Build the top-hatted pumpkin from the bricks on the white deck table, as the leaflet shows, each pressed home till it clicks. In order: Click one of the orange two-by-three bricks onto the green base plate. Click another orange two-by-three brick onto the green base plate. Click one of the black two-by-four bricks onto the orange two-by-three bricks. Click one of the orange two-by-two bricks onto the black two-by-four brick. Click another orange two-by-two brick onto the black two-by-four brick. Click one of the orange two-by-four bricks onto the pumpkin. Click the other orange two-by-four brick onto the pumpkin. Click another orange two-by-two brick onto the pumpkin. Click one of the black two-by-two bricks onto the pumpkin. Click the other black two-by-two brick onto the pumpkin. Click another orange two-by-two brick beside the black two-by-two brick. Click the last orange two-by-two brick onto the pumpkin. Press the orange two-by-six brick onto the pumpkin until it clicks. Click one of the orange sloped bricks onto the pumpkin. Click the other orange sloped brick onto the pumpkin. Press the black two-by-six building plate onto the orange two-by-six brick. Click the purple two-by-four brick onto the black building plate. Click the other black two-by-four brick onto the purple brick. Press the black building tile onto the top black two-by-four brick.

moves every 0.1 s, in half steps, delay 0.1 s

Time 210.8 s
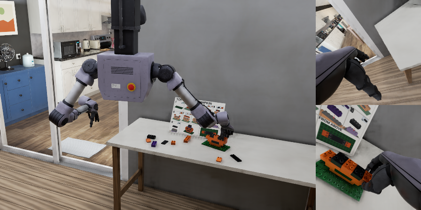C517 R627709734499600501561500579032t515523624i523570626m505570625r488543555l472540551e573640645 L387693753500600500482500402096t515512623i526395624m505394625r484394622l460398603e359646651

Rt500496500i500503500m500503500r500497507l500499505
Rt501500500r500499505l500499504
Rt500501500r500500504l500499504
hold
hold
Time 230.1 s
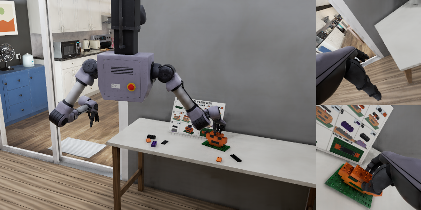C517 R614704743499600500562501579033t515522624i523570625m505569624r488542556l472539552e567646650 L387693753500600500482500402096t515512623i526395624m505394625r484394622l460398603e359646651

R500496500t500499501m500502501r500499505l500499505
R500484500r500499505l500499504
R500472500r500499505
R500472500501500498500l500500502
R500480500t500501500l500500501
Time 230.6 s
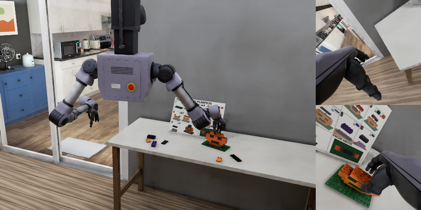C517 R614701744499600500562501579041t515518625i523575625m505574625r489540564l473538558e569645649 L387693753500600500482500402096t515512623i526395624m505394625r484394622l460398603e359646651

hold
R500498500
hold
Rt500504500i500498500m500496500
Rt500506500i500496500m500495500
Rm500495500
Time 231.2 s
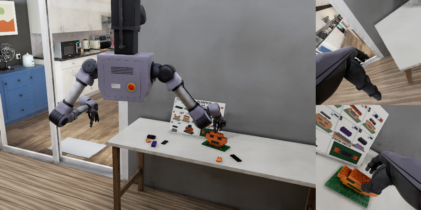C517 R614698743500600500562500578039t515520625i523574625m505574625r489540566l473538559e570643648 L387693753500600500482500402096t515512623i526395624m505394625r484394622l460398603e359646651

Rt500505500i500496500m500495500
Rt500505500i500496500m500495500
Rt500505500i500496500m500495500
Rt500505500i500496500m500495500
Rt500505500i500496500m500495500
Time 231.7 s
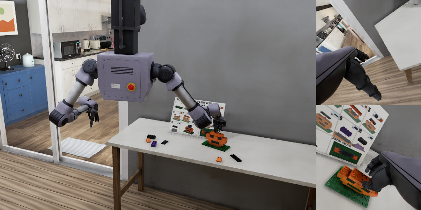C517 R614698743500600500562500578023t515528625i522568625m505565625r489540566l473538559e570643648 L387693753500600500482500402096t515512623i526395624m505394625r484394622l460398603e359646651

Rt500505500i500496500m500495500
Rt500505500i500496500m500495500
Rt500505500i500496500m500495500
Ri500496501
Ri500496501
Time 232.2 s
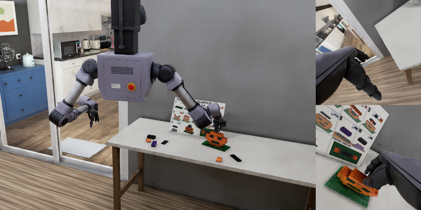C517 R614698744500600500562500578009t515536625i522562625m505557626r489540566l473538559e570643648 L387693753500600500482500402096t515512623i526395624m505394625r484394622l460398603e359646651

Ri500497500
R500502500i500497500
R500506500
R499510497i500498500
R498516496
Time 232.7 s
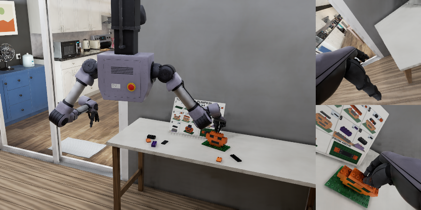C517 R614698744500600500562500578004t515537625i521557626m505556625r489540566l473538559e569644648 L387693753500600500482500402096t515512623i526395624m505394625r484394622l460398603e359646651

R495522492497502501500i500499499
R494528490496502502500i500499499
R492534486495502504500t500502499m500502501
R490538482t500503499m500503502
R489540479495502504500
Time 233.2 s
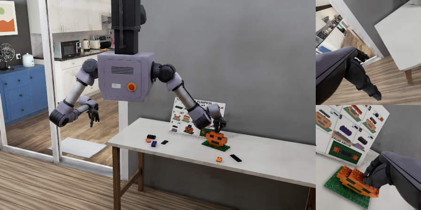C517 R615699744500600500562500578004t515536625i521556625m505554624r489540566l473538559e568644648 L388693754500600500482500402096t515512623i526395624m505394625r484394622l460398603e359646651

Rt500503499m500503502
R490538482
Rt500504499m500503503
Rm500504502
R489538479t501507498i500498499m500501501r500500499
R489540479t501511497i500496499m500499500r500500497l500500497
R489542479m500498500
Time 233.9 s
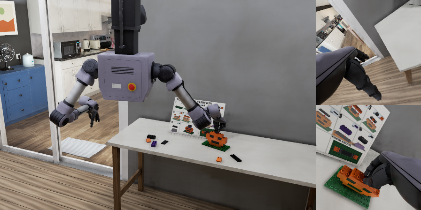C517 R615700744500600500562500578005t515536624i521557625m505555624r489540565l473538559e568645648 L388693754500600500482500402096t515512623i526395624m505394625r484394622l460398603e359646651

Rt501513495i499494498m500497499r500500497
Rr500500497l500500498
Rt501512496l500500498
R489540479492500505500t501513496r500500497l500500498
Rt502515495i499492498m500499500r500501497l500501498
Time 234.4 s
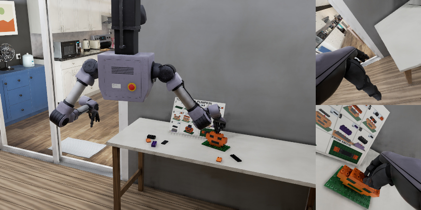C517 R615700744500600501562500578003t515537624i521558625m505552623r489540560l473538555e568645648 L388693754500600500482500402096t515512623i526395624m505394625r484394622l460398603e359646651

Rt502516495l500501498
Rr500501498l500501498
R489542479t502515495r500501498l500501498
R487544478493502503500t501514495i499493498
R488546477t501512496m500501500r500501499l500501499
Ri499494499r500501499
Rt501511497m500502501
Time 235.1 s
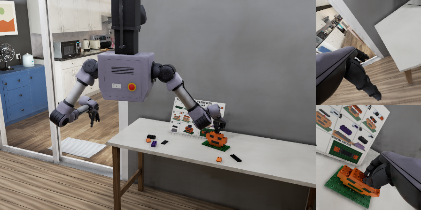C517 R615700744499600501562500578003t515537624i521558625m505552623r488542556l472540551e568645648 L388693754500600500482500402096t515512623i526395624m505394625r484394622l460398603e359646651

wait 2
R487550476t501510497i500495499
R487552476492502505500t501509497i500496499
Rt501508498m500501501r500500501
Rm500502501
Rm500502501l500500501
Rt501509497r500500501
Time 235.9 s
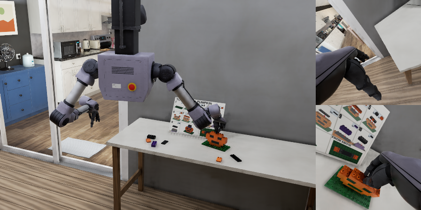C517 R615700744499600501563500578004t515536625i521557625m505552623r488543556l472540551e568645648 L388693754500600500482500402096t515512623i526395624m505394625r484394622l460398603e359646651

R487548476
R492526486495500501500
R497502498498498499500t501510497
R499484502t501511497i500495499m500501500l500500499
R501472503m500499500r500500499
R502476504t501504499m500499500
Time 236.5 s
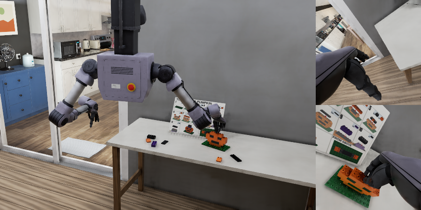C517 R614699744499600500562500578000t515542623i521556625m505554624r488543557l472540552e569644648 L387693753500600500482500402096t515512623i526395624m505394625r484394622l460398603e359646651

Rt500494502i500501501m500502502r500499507l500498506
R498500499500500500500r500498507
Rr500499507
Rr500499504l500499504
R500500500r500499503 L500500500
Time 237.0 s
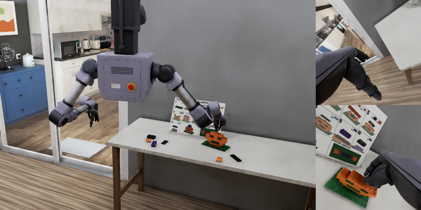C517 R615696744500600500562500579002t515539624i521556626m505556625r489541563l473538557e571642648 L387693753500600500482500402096t515512623i526395624m505394625r484394622l460398603e359646651

hold
hold
hold
hold
R500502500
R499508497
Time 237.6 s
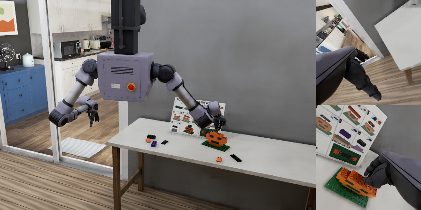C517 R615696744500600500562500579002t515538624i521556626m505556625r489540566l473537560e571642648 L387693753500600500482500402096t515512623i526395624m505394625r484394622l460398603e359646651

R500514496
R500518496
R499518497
R498518499
R498520496497502501500
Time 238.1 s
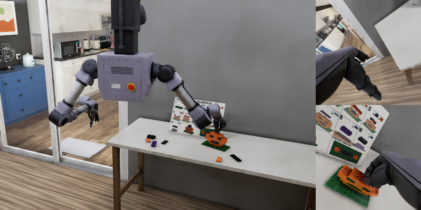C517 R614699743500600500562500579002t515538624i521556626m505556625r489540566l473537560e570644648 L387693753500600500482500402096t515512623i526395624m505394625r484394622l460398603e359646651

R495522492i500501500
R493528489496500502500i500502500
R490534485496500502500
R491538483495502504500i500503501
R491540483
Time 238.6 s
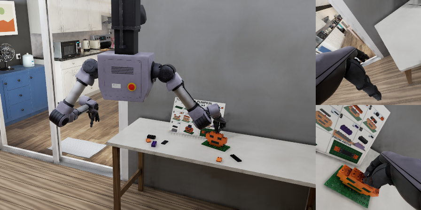C517 R615700744500600499562500578002t515538624i521555624m505555625r489540566l473537560e568644648 L388693753500600500482500402096t515512623i526395624m505394625r484394622l460398603e359646651

Rm500502501
R490540482i500504502
hold
R491536483i500505502
R494520490498500499500t500501500
R498502499501500498500t500499500i501508502m500504502
R500486500t500495500i501511502m500508502
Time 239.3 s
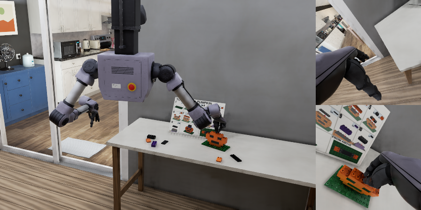C517 R615700744500600499562501578002t515538624i521554625m505555625r489540566l473537560e569644648 L387693754500600500482500402096t515512623i526395624m505394625r484394622l460398603e359646651

R501472503t500498500i501508502m500505501
R502460501t500496500i500503499m500503499
R500460500t500495500i500502499m500503499
R500474500i500501499
hold
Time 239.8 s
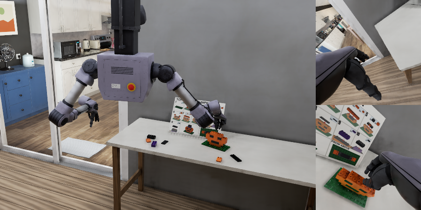C517 R615692744500600500562500578015t515533624i522563626m505562626r489540566l473537560e573641646 L387693753500600500482500402096t515512623i526395624m505394625r484394622l460398603e359646651

hold
hold
Rt500499500i500501500
R500500500t500496500i500504500m500504500
Rt500492500i501507500m500507500
Rt500490500i501510500m500510500
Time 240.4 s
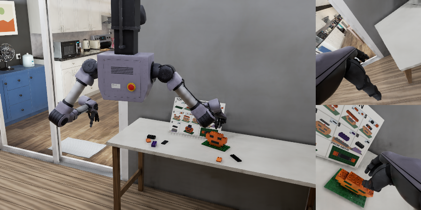C517 R615691744500600500562500578022t515529624i522566626m505565626r489540566l473537560e573640646 L387693753500600500482500402096t515512623i526395624m505394625r484394622l460398603e359646651

Rt500491500i501508500m500508500
R500500500
hold
hold
hold
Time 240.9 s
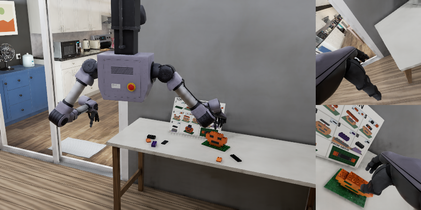C517 R615691744500600500562500578044t515517625i523576626m505576626r489540566l473537560e573640646 L387693753500600500482500402096t515512623i526395624m505394625r484394622l460398603e359646651

hold
hold
hold
R500498500
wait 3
B498502502
B492509509
B484518519
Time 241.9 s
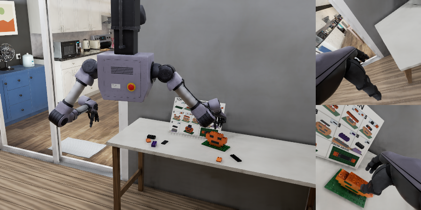C517 R614691744500600500562500579044t515517625i523576626m505576626r489540566l473537560e573640646 L386693753500600500483500401096t515512623i526395624m505394625r484394622l460398603e359646651

B476526529
B468534538
B463540545
B458544550
B456546551
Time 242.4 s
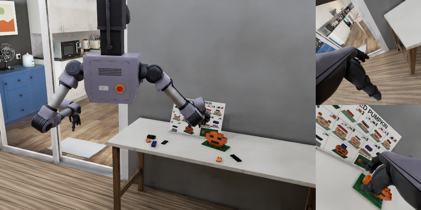C517 R581691751500600500551500586044t515517625i523576626m505576626r489540566l473537560e557640648 L355693729500600500496500400096t515512623i526395624m505394625r484394622l460398603e343646628

B455547552
B456546552
B460542547
B465537542
B470531536
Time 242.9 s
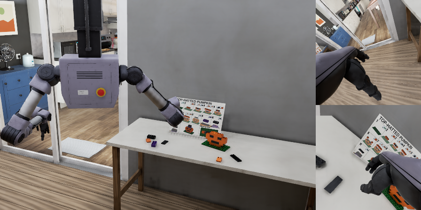C517 R534691752500600500534500594044t515517625i523576626m505576626r489540566l473537560e529640647 L316693688500600500515500401096t515512623i526395624m505394625r484394622l460398603e323645586

B478523527
B486515517
B495506507
hold
hold
